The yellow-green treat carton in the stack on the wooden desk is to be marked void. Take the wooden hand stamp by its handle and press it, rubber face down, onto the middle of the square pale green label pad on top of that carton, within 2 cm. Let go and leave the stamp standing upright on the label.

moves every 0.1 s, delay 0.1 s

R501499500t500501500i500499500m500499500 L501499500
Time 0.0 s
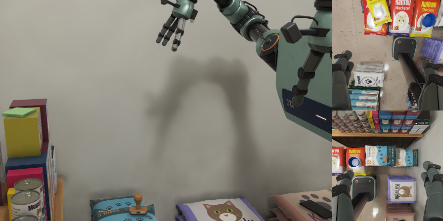C515 R501532570459591492472496596126t500425646i512574647m488574647e574518624 L561540396500600500476500597126t500575645i512426647m488426647e640472392

R499503499t500509500i500491500m500491500
R495509497500499500500t500512500i500488500m500488500
R488518494500498499500t500511500i500489500m500489500
R481528491500498499500t500508499i500490499m500490499 L501500500
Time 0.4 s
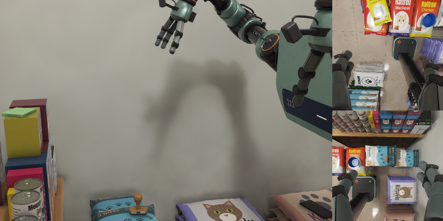C515 R499535569459591491470496595111t500435646i512564647m488564647e571520624 L561540396500600500476500597126t500575645i512426647m488426647e640471393

R477535489500498500500t500507500i500489500m500489500
R476539489500497500500t500506500i500489500m500489500
R477541490499496501500t500506500i500488500m500488500
R478542490498497501500t500507500i500489500m500489500e486521499
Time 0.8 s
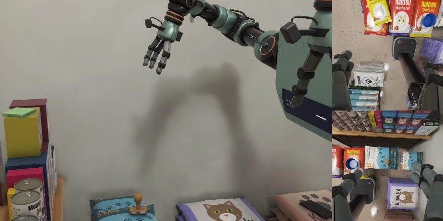C515 R488552565461592490467496594091t500443646i512551647m488551647e566523624 L561540396500600500476500597126t500575645i512426647m488426647e640472392

R478545490498497502500t500508500i500496500m500496500e491519499
R481544493499497503500t500508500i500495500m500495500e490527498
R483544493498496503500t500509500e493527498
R483547494497496503500t500500499e499512500
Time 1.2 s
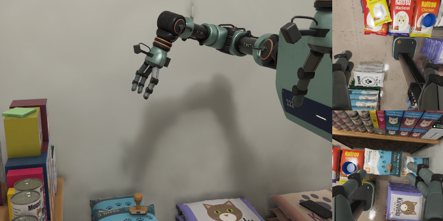C515 R479572561460590485462499592074t500452646i512543647m488543647e560535623 L561540396500600500476500597126t500575645i512426647m488426647e640472392

R485548496496497504500t500511499i500488499m500488499e501494500
R488547497496497505500t500502500i500499500m500499500e502506500 Le498501502
R490548498496496506500i500499500m500499500e501522501
R491548500496497506500t500499500i500505500m500505500e507537498
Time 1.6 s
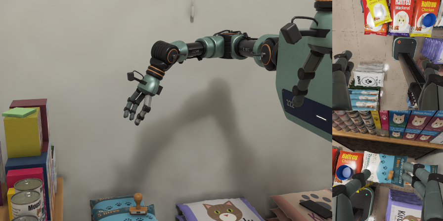C515 R472594559456587477457501590061t500459645i512537647m488537647e560539623 L561540396500600500476500597126t500575645i512426647m488426647e640472392

R494550501495497507500e510541498
R496550502495497508500e515541496
R500549503495498509500
R504552503495499509500 L502500499
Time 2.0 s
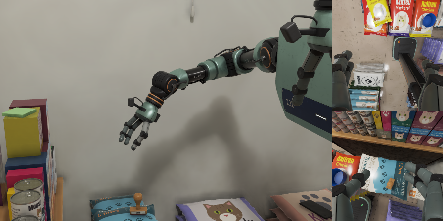C515 R469616560448579469452503588065t500458645i512541646m488541646e564556622 L561540396500600500476500597126t500575645i512426647m488426647e640471392

R507548505496499510500
R510547506496500510500
R512542505496501510500
R512533504497501509500
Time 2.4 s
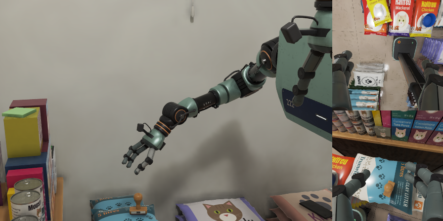C515 R472638562437569463451502587065t500458645i512541646m488541646e575574618 L561540396500600500476500597126t500575645i512426647m488426647e640472392

R510525504499502506500
R508516502499502504500
R505509501
R502502501500500501500
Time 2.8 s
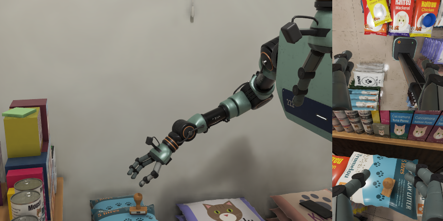C515 R475648563431562463453500588065t500458645i512541646m488541646e585583613 L561540396500600500476500597126t500575645i512426647m488426647e640472392

R501499500
hold
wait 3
R501498499
hold
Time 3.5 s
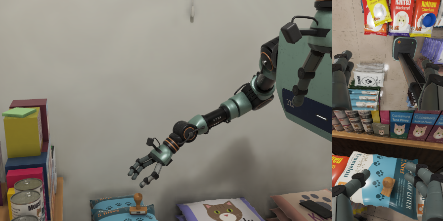C515 R476648563431562463453500588065t500458645i512541646m488541646e585584612 L561540396500600500476500597126t500575645i512426647m488426647e640472392

R501498500
hold
hold
R502507499499500502500t500505500i500495500m500495500
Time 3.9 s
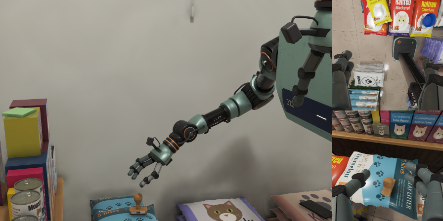C515 R476648563431562463453500588065t500458645i512541646m488541646e585583613 L561540396500600500476500597126t500575645i512426647m488426647e640472392

R503516498498500503500
R503522499498500504500t500505500i500495500m500495500
R503525500498500505500t500505500i500495500m500495500
R503525500498501505500t500505500i500495500m500495500
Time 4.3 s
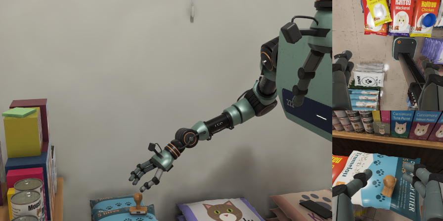C515 R476654562428558462453500588057t500462645i512537646m488537646e588590608 L561540396500600500476500597126t500575645i512426647m488426647e640472392

R502520500498501505500t500505500i500495500m500495500
R502514501t500505500i500495500m500495500
R502509501499500502500t500505500i500495500m500495500
R501504500t500505500i500495500m500495500
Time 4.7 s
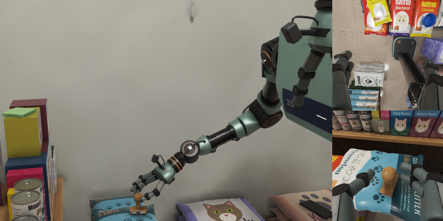C515 R477663563424552461454500589046t500468645i512531647m488531647e591598600 L561540395500600500476500597126t500575645i512426647m488426647e640472392

Rt500505500i500495500m500495500
Rt500505500i500495500m500495500
Rt500505500i500495500m500495500
Rt500505500i500495500m500495500
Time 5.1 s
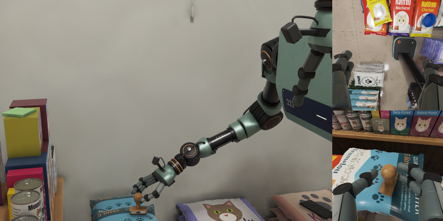C515 R477665563424551460454500589035t500474645i512526647m488526647e591599599 L561540396500600500476500597126t500575645i512426647m488426647e640472392

Rt500505500i500495500m500495500
Rt500505500i500495500m500495500
Rt500502500i500495500m500495500
Ri500499499m500499499
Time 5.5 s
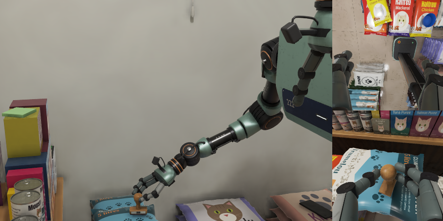C515 R477664562424551460454500589025t500479646i512521647m488521647e591598599 L561540396500600500476500597126t500575645i512426647m488426647e640472392

Rt500505498i500497499m500497499
Rt500509497i500495498m500495498
Rt500510496i500494498m500494498
Rt500509497i500493498m500493498
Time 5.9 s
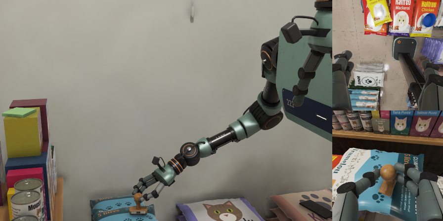C515 R477664562424551460454500589024t500479645i512520647m488520647e591598599 L561540396500600500476500597126t500575645i512426647m488426647e640472392

R500495500500499501500
R499491500
R498484500500499500500
R497478500500499500500
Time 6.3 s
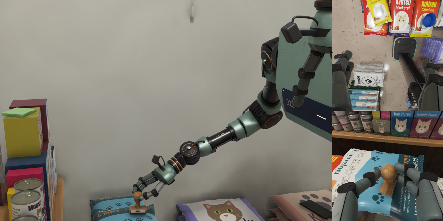C515 R477663562424551459453500588023t500480645i512520646m488520646e591598600 L561540396500600500476500597126t500575645i512426647m488426647e640472392

R495472499500498500500
R492467499
R489464498500499500500
R486462497499499500500
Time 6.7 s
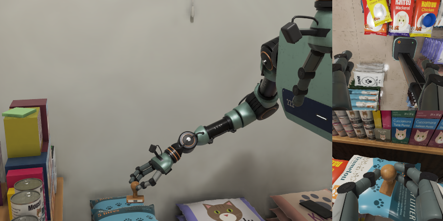C515 R474651562425551458451500587023t500480645i512520646m488520646e588590607 L561540396500600500476500597126t500575645i512426647m488426647e640472392

R482459496
R480457496500500500500
R477453495500501500500
R477452494500502500500
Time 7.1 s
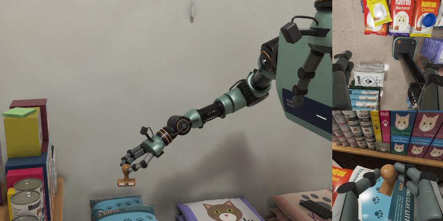C515 R466634561426551457450500587023t500480645i512520646m488520646e579579615 L561540396500600500476500597126t500575645i512426647m488426647e640472392

R477451494500504500500
R478452495500505500500
R478449495500506501500
R480450495500506501500
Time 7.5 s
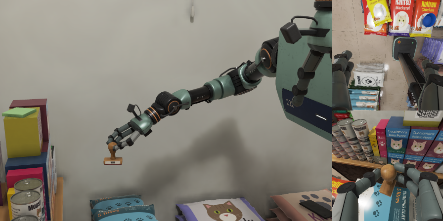C515 R455613559424552461455500589023t500480645i512520646m488520646e570571618 L561540396500600500476500597126t500575645i512426647m488426647e640472392

R481450497501506500500
R481449497500506500500
R480449499500506501500
R480452500500506501500
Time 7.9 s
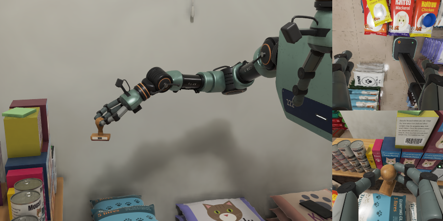C515 R446591557421552468463500593023t500480645i512520646m488520646e561572615 L561540396500600500476500597126t500575645i512426647m488426647e640472392

R476453501500506501500
R473454501500505501500
R468458501500504501500
R463462500500503501500
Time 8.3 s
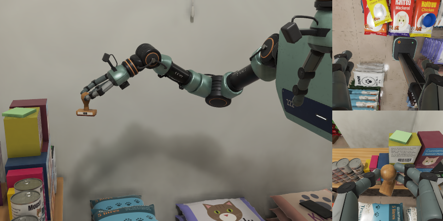C515 R435571558418551475471500596023t500480645i512520646m488520646e546580602 L561540396500600500476500597126t500575645i512426647m488426647e640472392

R458468498500503501500
R455474497500503501500
R453481497500503501500
R451487497500503501500
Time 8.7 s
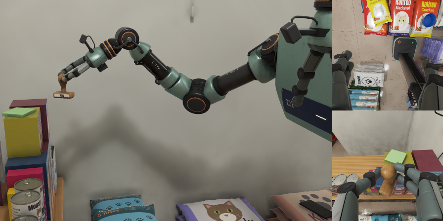C515 R416557557417551478474500597023t500480645i512520646m488520646e525578581 L561540395500600500476500597126t500575645i512426647m488426647e640472392

R453495497500504501500
R457501497
R462508497501503502500
R468514498501504502500
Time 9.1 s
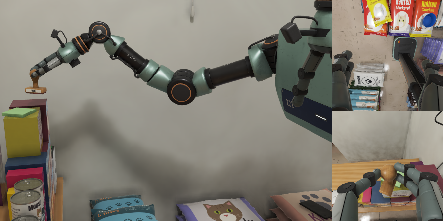C515 R395555555416551480477501597023t500480645i512520646m488520646e513565565 L561540395500600500476500597126t500575645i512426647m488426647e640472392

R476518499
R483519501500503500500
R490517502
R495513501
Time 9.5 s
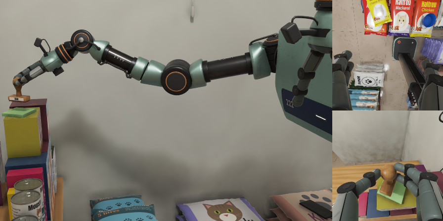C515 R384562554416551484481500598023t500480645i512520646m488520646e509556558 L561540395500600500476500597126t500575645i512426647m488426647e641472392

R499507501
R501501501500501500500
hold
hold
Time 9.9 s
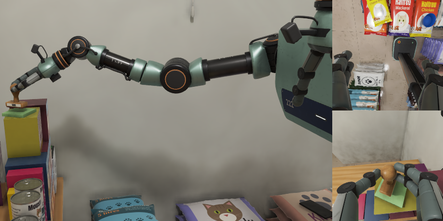C515 R382566554415551485482500598023t500480645i512520646m488520646e508556558 L561540396500600500476500597126t500575645i512426647m488426647e641472392

hold
hold
R502500501
hold
hold
